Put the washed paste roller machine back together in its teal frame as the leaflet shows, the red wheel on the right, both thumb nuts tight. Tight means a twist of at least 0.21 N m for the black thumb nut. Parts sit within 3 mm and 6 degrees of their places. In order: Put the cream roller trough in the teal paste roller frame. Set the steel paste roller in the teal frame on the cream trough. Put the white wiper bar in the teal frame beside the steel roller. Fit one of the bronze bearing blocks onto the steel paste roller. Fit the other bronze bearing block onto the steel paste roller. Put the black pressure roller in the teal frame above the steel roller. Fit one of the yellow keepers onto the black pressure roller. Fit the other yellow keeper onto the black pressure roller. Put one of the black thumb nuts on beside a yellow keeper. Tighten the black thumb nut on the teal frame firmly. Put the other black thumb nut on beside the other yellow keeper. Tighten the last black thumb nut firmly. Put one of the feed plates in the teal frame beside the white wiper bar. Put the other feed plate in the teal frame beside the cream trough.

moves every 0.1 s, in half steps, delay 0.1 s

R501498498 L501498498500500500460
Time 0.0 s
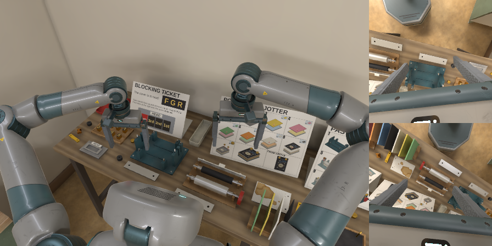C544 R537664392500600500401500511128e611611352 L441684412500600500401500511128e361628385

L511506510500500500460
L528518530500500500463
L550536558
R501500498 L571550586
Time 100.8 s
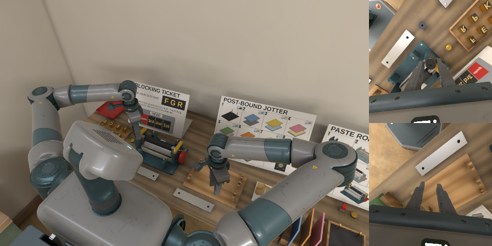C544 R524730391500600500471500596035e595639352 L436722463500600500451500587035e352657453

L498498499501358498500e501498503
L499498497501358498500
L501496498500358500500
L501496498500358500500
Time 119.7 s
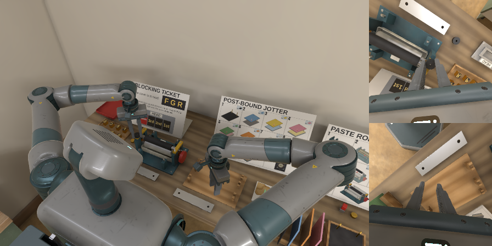C544 R524730391500600500471500596035e595639352 L436722464500600500401500488025e352657453

L501498496500566500500
L501498496500554500500
L501498498500494500500
hold
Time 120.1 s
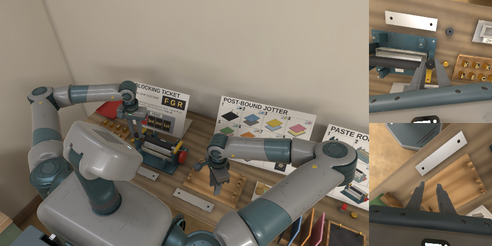C544 R524730391500600500471500596035e595639352 L436722464500600500403500524025e352657453

hold
hold
hold
L501498498500496500521
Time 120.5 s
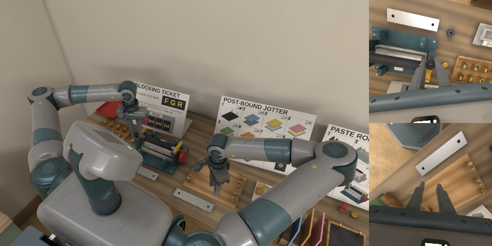C544 R524730391500600500471500596035e595639352 L436722464500600500401500515025e352657453

hold
hold
hold
L499494497
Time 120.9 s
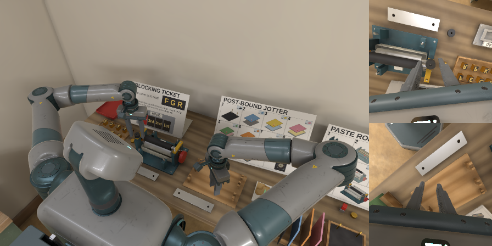C544 R524730391500600500471500596035e595639352 L436722464500600500401500514046e352657453

L497470495500498500500
L494444494500492500500
L480430485500468500500
L462436473500442500500
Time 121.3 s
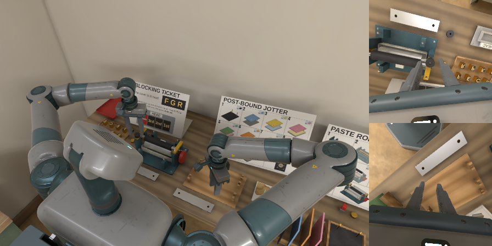C544 R524730391500600500471500596035e595639352 L436717463500600500401500511046e351656452

L449464464500422500500e452482474
L441494462500414500500e445494469
L439520461500412500500e444504465
L439534461500412500500e445510463
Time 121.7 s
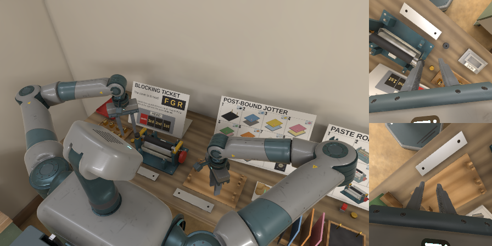C544 R524730391500600500471500596035e595639352 L427712458500600501406501467046e344652448

L442546460499412502500
L443550461498414499500
L450564465498424499500
L459574472498438499500
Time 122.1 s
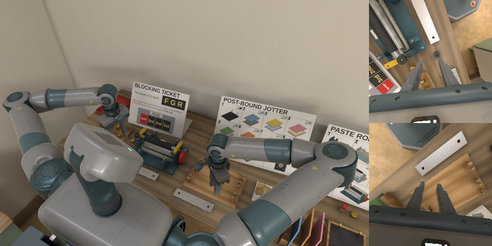C544 R524730391500600500471500596035e595639351 L417720452500600500434500425046e334655442

L473576481500458500500
L485570487
L496546492500490500500
L499524496
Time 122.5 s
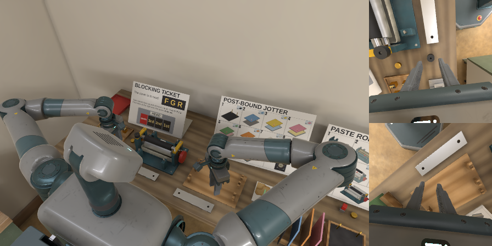C544 R524730391500600500471500596035e595639351 L412732449500600500454500411046e328660437

L501506498
hold
hold
L498526499502502501500
L497552501502504501500
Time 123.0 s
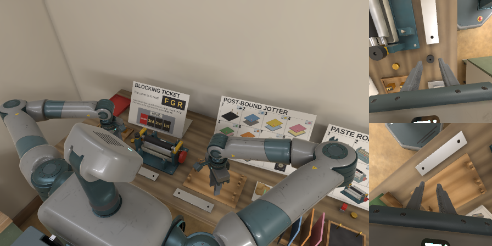C544 R524730391500600500471500596035e595639351 L412734449500600500455500411046e328661437

L498570499
L500566500
L501544498
hold
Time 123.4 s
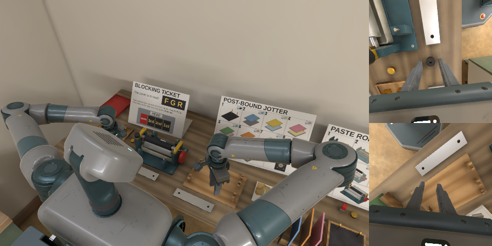C544 R524730391500600500471500596035e595639351 L412744449500600500453500412046e329664438

L501504498
hold
hold
L501498498500502500473
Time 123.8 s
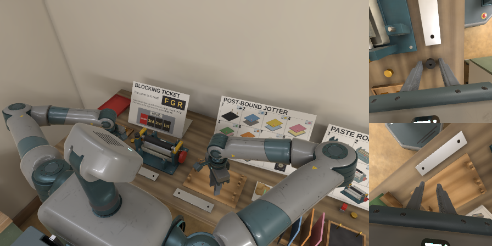C544 R524730391500600500471500596035e595639351 L412747449500600500453500412046e329666438

hold
hold
hold
L501482498
L501456498
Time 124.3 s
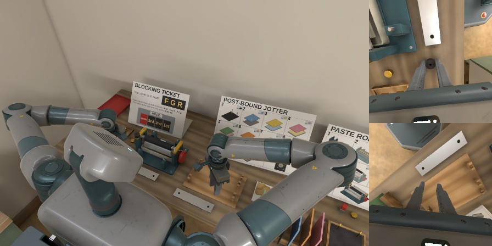C544 R524730391500600500471500596035e595639351 L412747449500600500452500412027e329666438

L507418498500496500490
L517384493500492500500
L545374490500482500500e539456534
L581384484499466502500e578456559
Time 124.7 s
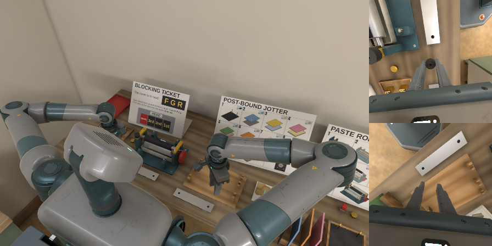C544 R524730391500600500471500596035e595639351 L413736450500600500454501411027e329662438

Re500500500 L616412481499452502500e616460582
L640444478499442502500e642472588
L651468476500436500500e656482582
L656478473500434500500e666484573
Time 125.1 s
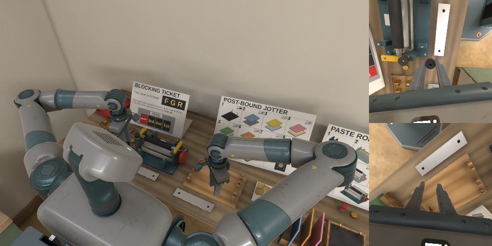C544 R524730391500600500471500596035e595639351 L429720447500600500477500403027e345655449

L659480472501432498500e670482560
L659482472501432498500
L656482473503434499500
L654482474503436499500
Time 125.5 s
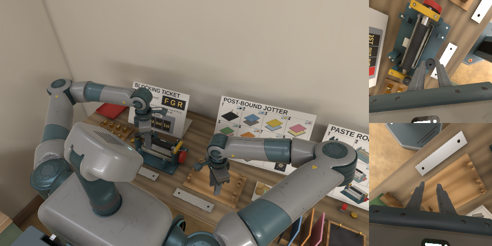C544 R524730391500600500471500596035e595639352 L456717443499600500516500401027e374652460

L631490478503444499500
L596504483501458496500
L556514491501474496500
L525512495
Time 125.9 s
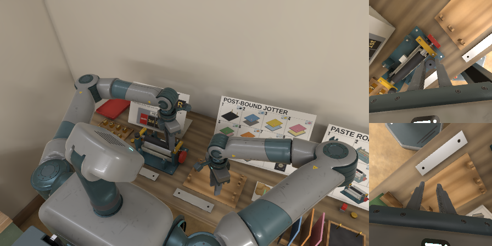C544 R524730391500600500471500596035e595639352 L479715439499600500548501412027e399650463

hold
hold
hold
hold
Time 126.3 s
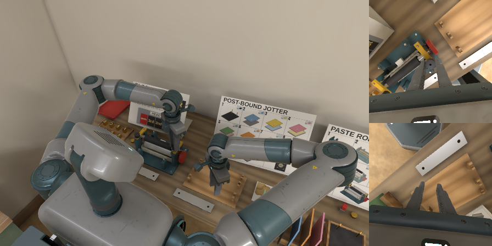C544 R524730391500600500471500596035e595639351 L483717438500600501552500415027e401652463

hold
L496498499
hold
L496498499
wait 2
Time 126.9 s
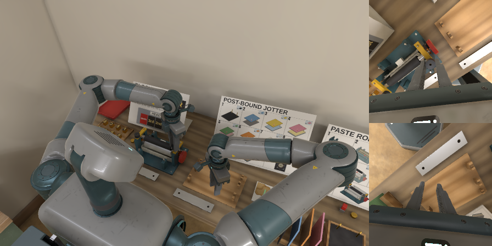C544 R524730391500600500471500596035e595639351 L482717438500600501552500415027e401652463

L498500499
L498502499
L496506499497500501500
L498510499
L499512497
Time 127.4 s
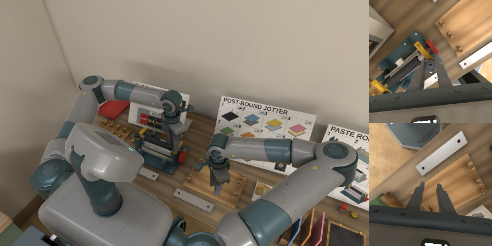C544 R524730391500600500471500596035e595639351 L482718439500600500552500415027e401652463

L499512497
L499512497
L499512497e500502500
L498512499
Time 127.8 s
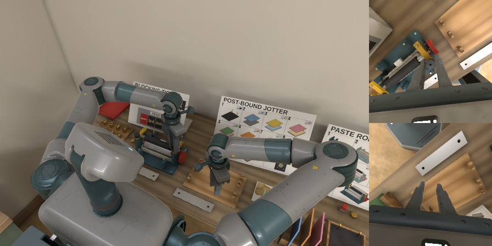C544 R524730391500600500471500596035e595639351 L482720439499600499552500415027e401654463

hold
L499498497
hold
hold
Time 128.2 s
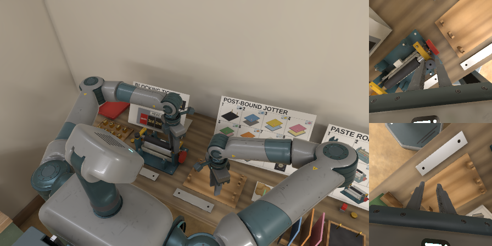C544 R524730391500600500471500596035e595639351 L482721439500600500552500415027e401653463

hold
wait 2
L498498499500542500500
L498498499500584500500
L499498497500616500500
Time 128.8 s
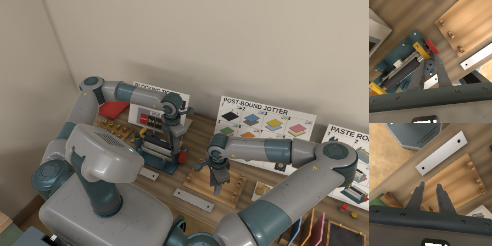C544 R524730391500600500471500596035e595639351 L482721439500600500548500412027e401653463

L499498497500626500500
L499498497498628499500
L499498497498630499500
L499498497498630499500e500502500
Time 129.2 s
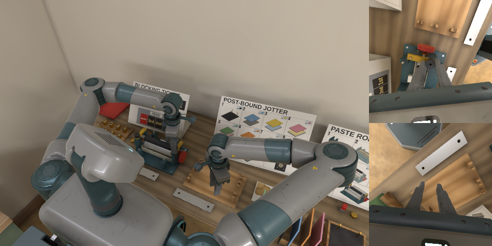C544 R524730391500600500471500596035e595639351 L482721439499600500480500402027e401655463

L497498497498630499500
L497498495498630499500
L497498495498628499500
L497498495498628499500
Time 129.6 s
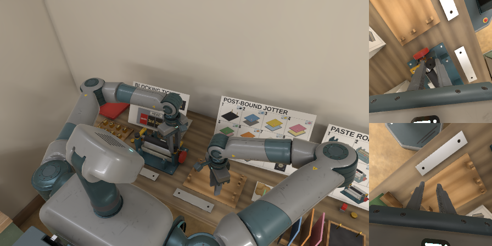C544 R524730391500600500471500596035e595639351 L482721439500600500418500443027e401655463

L497498495498630499500e504506499
L497498495497630501500
L497498495497630501500
L496498494497630501500
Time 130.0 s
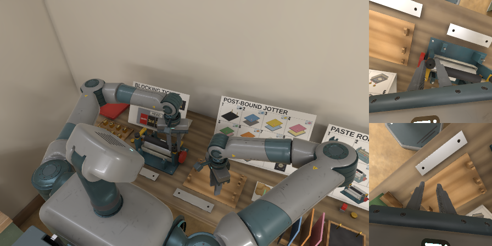C544 R524730391500600500471500596035e595639351 L482721439500600500401500516027e401656463

L496500494497630501500e497504501
L495500496498630499500
L495500496498628499500
L495500496499628502500
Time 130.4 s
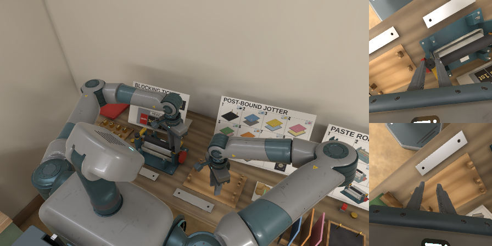C544 R524730391500600500471500596035e595639351 L483721439500600500440500580027e401656463

L495500496499622502500
L495500496499588502500
hold
hold
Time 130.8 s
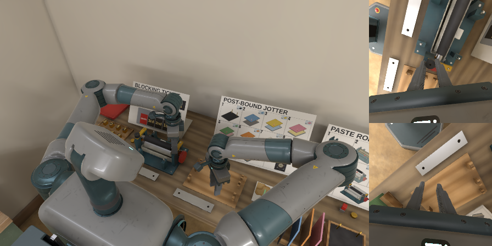C544 R524730391500600500471500596035e595639352 L483721439500600500505500600027e401657463

hold
hold
L498498499500500500500
hold
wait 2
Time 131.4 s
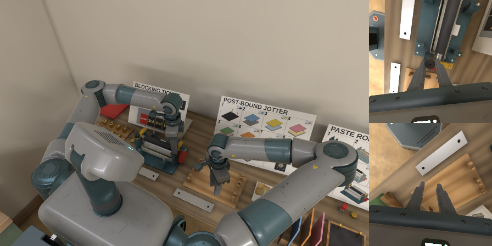C544 R524730391500600500471500596035e595639352 L483721439500600500512500599027e401658463

L496498499499452502510
L494498498499406502508
L494500498500372500500
L497500497500362500500
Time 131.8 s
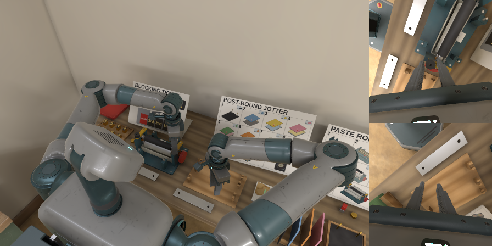C544 R524730391500600500471500596035e595639352 L482721439500600500480500598035e401658463

L499498497500358500500e502498501
L499498497500358500500
L499498497500358500500
L499498497500358500500
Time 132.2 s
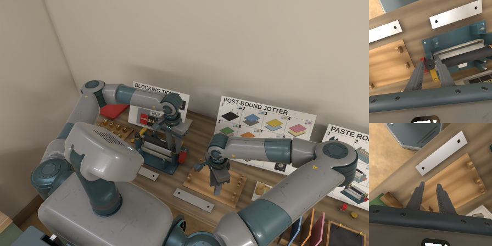C544 R524730391500600500471500596035e595639352 L482721439500600500414500552035e401657463

L499498497500358500500e503494499
L498498499500358500500
L498498499502358501500
L499498497500358500500
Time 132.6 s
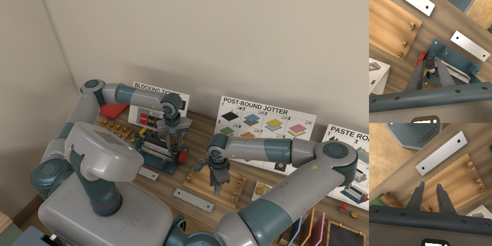C544 R524730391500600500471500596035e595639352 L482721439500600500404500471035e401657463

L499498497500358500500
L501498498500358500500
L499498497502358501500
L499498497502358501500e504496499
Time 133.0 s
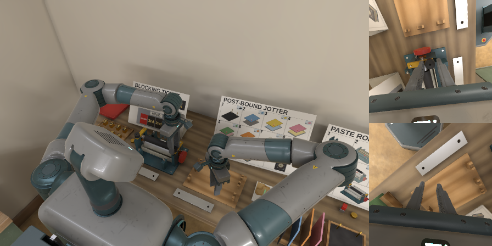C544 R524730391500600500471500596035e595639352 L482721439500600500448500414035e401657463

L499498497502358501500
L500498500500358500500
L498498499500358500500
L498498499500358500500e500498500
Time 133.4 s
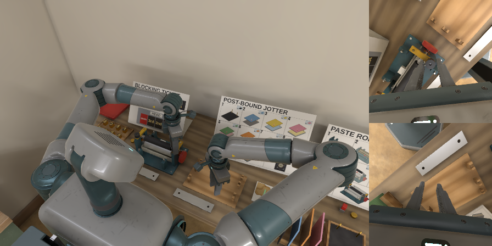C544 R524730391500600500471500596035e595639351 L482721439500600500539500408035e401656463

L499500497502358501500
L499498497502358501500
L499500497502358501500e504496499
L499498497500358500500
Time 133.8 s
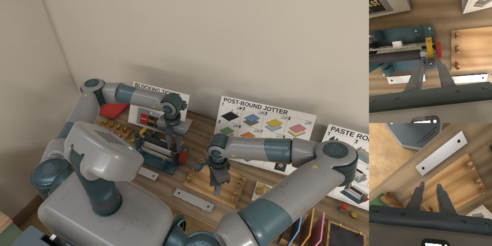C544 R524730391500600500471500596035e595639352 L482721439500600500594500467035e401656463

L498498499500356500500
L499498497500356500500
L499498497502358501500
L499498497502392501500
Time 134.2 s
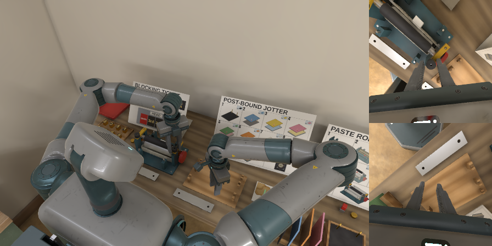C544 R524730391500600500471500596035e595639351 L482721439500600500587500549035e401655463

L499498497500438500500e500494500
L498498499500476500500
hold
hold
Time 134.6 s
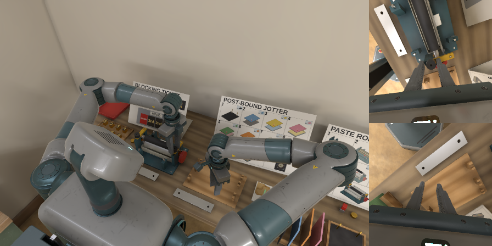C544 R524730391500600500471500596035e595639352 L482721439500600500563500577035e401654463

hold
L501498498500546500484
L501498498500590500500
L497498495500626500500
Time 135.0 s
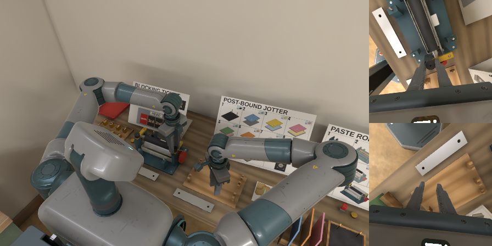C544 R524730391500600500471500596035e595639352 L482721439500600500572500569027e401654463

L497498495498636499500
L497498495498640499500
L497498495500640500490e504502499
L497498495500642500500
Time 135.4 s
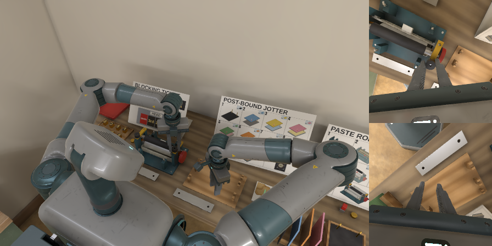C544 R524730391500600500471500596035e595639352 L482721439500600500600500498027e401655463

L496498494500642500500
L496498494497640501500
L496498494497640501500
L495498496497640501500
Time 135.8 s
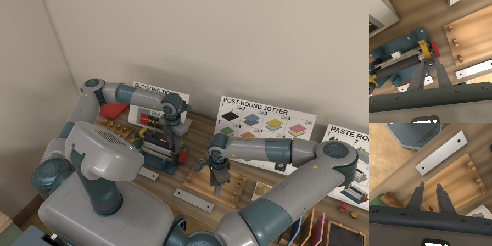C544 R524730391500600500471500596035e595639352 L483721439500600500567500426027e401656463

L495498496498640499500e503502499
L495498496500640500500
L495498496499640502500
L494498498499640502500
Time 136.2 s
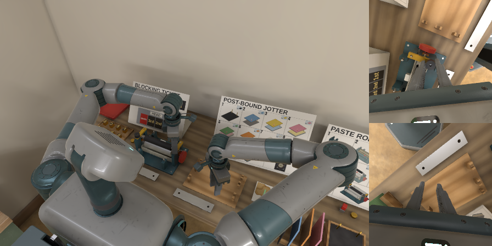C544 R524730391500600500471500596035e595639351 L483721439500600500492500400027e401656463

L494498498499640502500
L494498498499640502500e497502501
L494498498499640502500
L494498498499640502500
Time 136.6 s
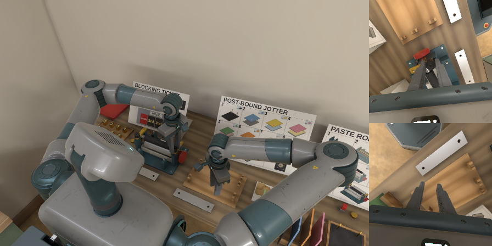C544 R524730391500600500471500596035e595639351 L483721438500600500422500438027e401657463

L494498498499640502500
L496498499499640502500
L496498499499640502500
L496498499499640502500e501500503
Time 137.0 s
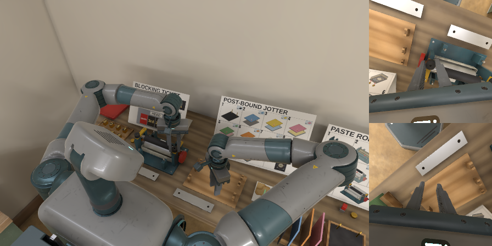C544 R524730391500600500471500596035e595639352 L482721438500600500401500515027e401658463

L496498499500640500500
L498498499500640500500
L498498499500640500500
L498498499500638500500
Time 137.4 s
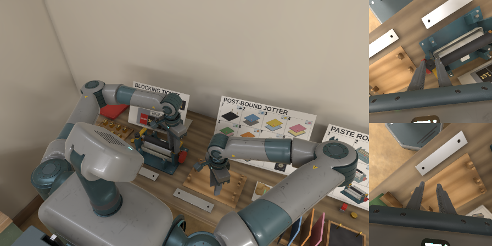C544 R524730391500600500471500596035e595639352 L482721439500600500435500576027e401658463

L498498499500630500500e502496501
L499498497500594500500
hold
hold
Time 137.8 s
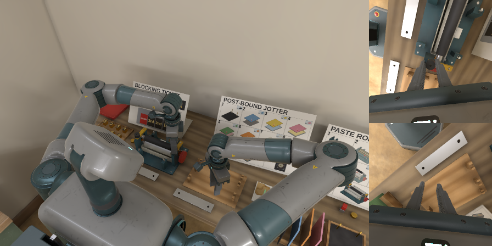C544 R524730391500600500471500596035e595639352 L482721439500600500508500600027e401658463

hold
hold
L499498497500454500510
L499498497500408500508
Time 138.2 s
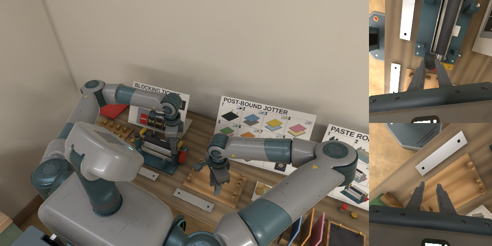C544 R524730391500600500471500596035e595639352 L482721439500600500511500599027e401657463

L499498497500372500500
L499498497500360500500
L498498499500358500500
L498498499500358500500e502498501
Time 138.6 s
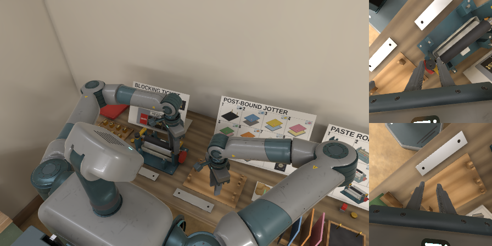C544 R524730391500600500471500596035e595639352 L482721439500600500443500582035e401658463

L498498499500358500500
L499498497500358500500
L499498497500358500500
L499498497500358500500e506500500
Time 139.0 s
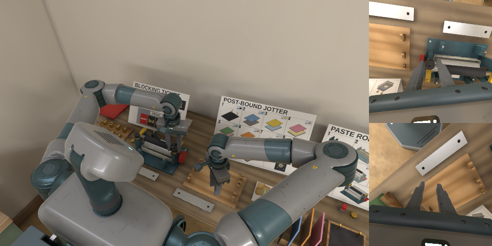C544 R524730391500600500471500596035e595639352 L482721439500600500401500513035e401657463

L501500498500358500500
L501498498500358500500
L499498497500358500500e503496499
L498498499500358500500
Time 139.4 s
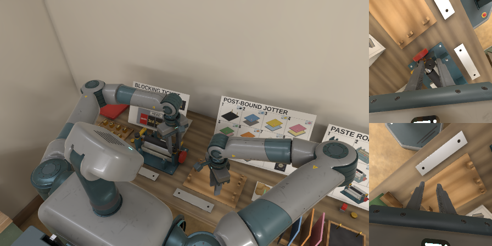C544 R524730391500600500471500596035e595639352 L482721439500600500424500435035e401657463

L498498499502358501500
L498498499502358501500
L499498497502358501500e504496499
L499498497500358500500
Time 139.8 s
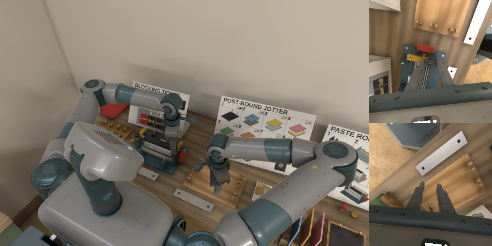C544 R524730391500600500471500596035e595639352 L482721439500600500498500400035e401657463

L499498497500356500500
L498498499500356500500
L498498499502358501500
L499500497502358501500e502498501
